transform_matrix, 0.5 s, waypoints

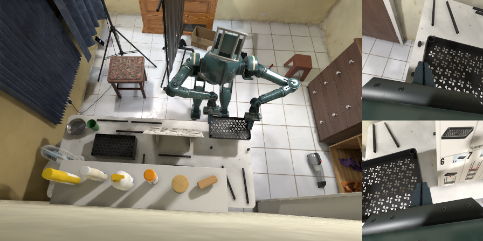R 443 -71 148, 64 0 -77, 0 -100 0, 2. L 473 237 144, 64 0 -77, 0 -100 0, 3. Base. Camera 1048 -285 1582, -39 0 -92, -5 100 2
right matrix: 0.772 0.001 0.636 0.443 0.002 -1.000 -0.001 -0.071 0.636 0.002 -0.772 0.148; gripper: 0.002
left matrix: 0.766 0.000 0.643 0.473 -0.001 -1.000 0.000 0.237 0.643 -0.001 -0.766 0.144; gripper: 0.003
base: 0.000 0.000 0.000

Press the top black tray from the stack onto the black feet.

right matrix: 0.771 0.006 0.637 0.455 0.007 -1.000 0.001 -0.044 0.637 0.004 -0.771 0.079; gripper: 0.000
left matrix: 0.766 0.005 0.643 0.485 0.001 -1.000 0.008 0.264 0.643 -0.006 -0.766 0.076; gripper: 0.000
